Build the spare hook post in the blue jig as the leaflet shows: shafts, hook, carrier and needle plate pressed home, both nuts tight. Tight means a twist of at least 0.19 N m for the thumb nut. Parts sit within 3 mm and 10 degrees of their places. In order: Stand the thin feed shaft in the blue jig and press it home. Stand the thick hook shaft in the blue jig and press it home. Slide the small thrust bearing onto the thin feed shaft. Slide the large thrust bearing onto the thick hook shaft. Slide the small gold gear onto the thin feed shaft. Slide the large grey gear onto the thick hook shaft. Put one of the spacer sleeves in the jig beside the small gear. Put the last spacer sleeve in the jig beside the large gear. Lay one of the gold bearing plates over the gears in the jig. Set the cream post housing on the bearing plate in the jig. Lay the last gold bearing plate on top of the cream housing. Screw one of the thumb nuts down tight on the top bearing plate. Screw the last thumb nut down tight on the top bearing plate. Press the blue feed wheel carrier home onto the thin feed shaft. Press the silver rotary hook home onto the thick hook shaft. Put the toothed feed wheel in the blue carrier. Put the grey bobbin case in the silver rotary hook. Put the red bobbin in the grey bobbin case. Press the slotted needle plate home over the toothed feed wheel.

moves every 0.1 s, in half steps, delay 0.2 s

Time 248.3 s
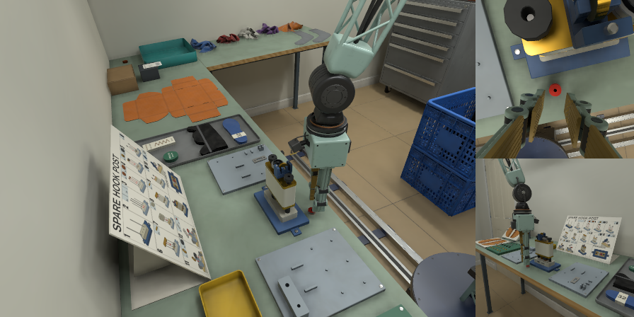C538 R544653393501600500507500600034e594462388

R501522499
R500514500501502501500
R500506500
R500502500500500500500
hold
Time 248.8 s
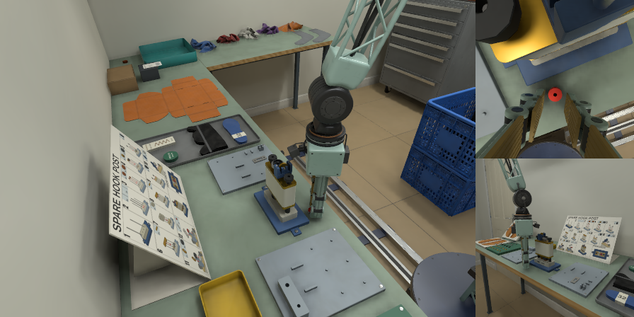C538 R544658392500600500516500599034e591465388

R500498500500500500481
hold
hold
hold
hold
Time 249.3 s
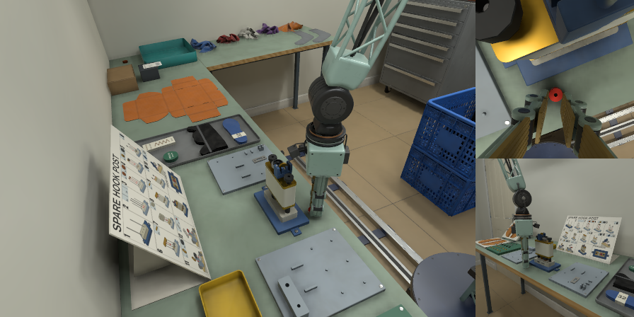C538 R544658392500600500516500599021e591465388

R500500500500500500493
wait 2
R500488500500498500500
R497472500500494500500
R492444503500482500500
R484424507500468500500
R480406508499458499500
R477400508500452497500
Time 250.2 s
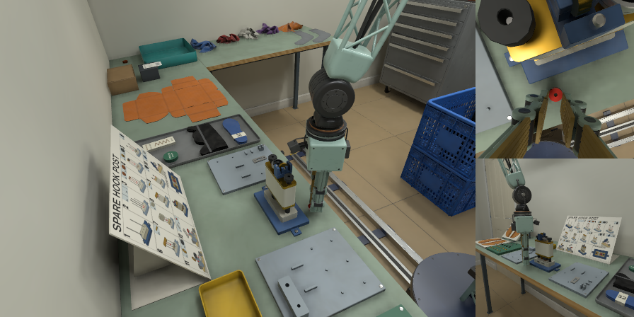C538 R543650393499600500506500600021e597458388

R476398510500450497500
R475394511501448499500
R476394510500448500500
R476400510500448500500
R473420513500444500500
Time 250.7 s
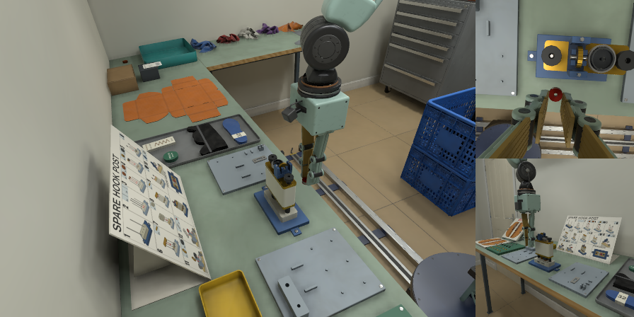C538 R537623395500600500462500593021e613445388

R470444513500438497500
R467474513500436497500
R467492513500434500500
R467502513500434503500
R469502511500434503500
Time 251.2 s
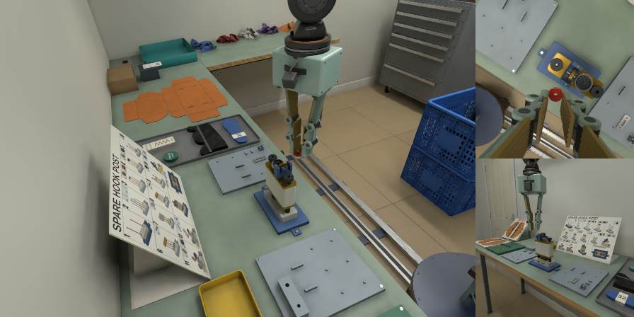C538 R529607398501600500420501559021e615443389

R469502511501434501500
R469502514501436501500
R470502513500436500500
R472504511499438501500
R475512508500446503500
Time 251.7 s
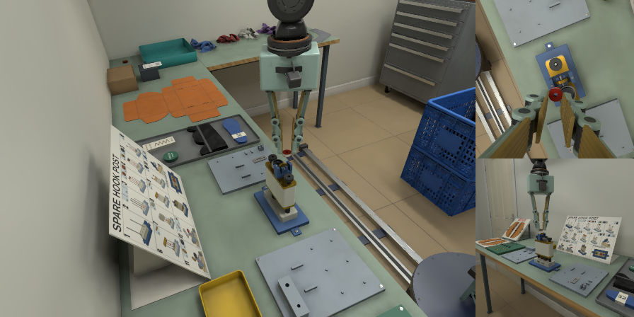C538 R521607401501600500400501503021e610447391

R480522508500458503500
R489526506501474501500
R494522503
R499512501501498501500
R500504500
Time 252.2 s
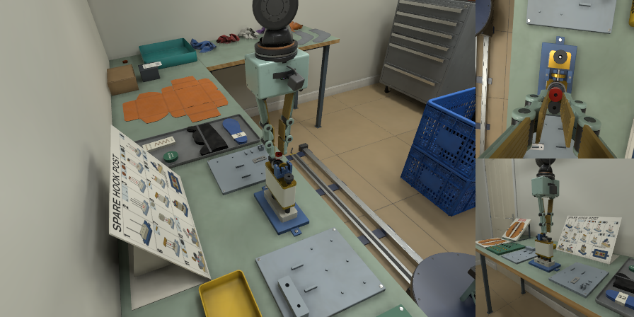C538 R516611403501600500406500465021e605451392

hold
hold
R500506500
R500512500
R500514500
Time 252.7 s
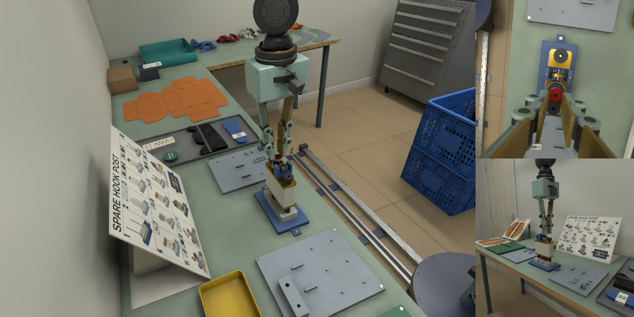C538 R516612403500600500407500464021e605452392

R500512500
R500510500
R500510500
hold
hold
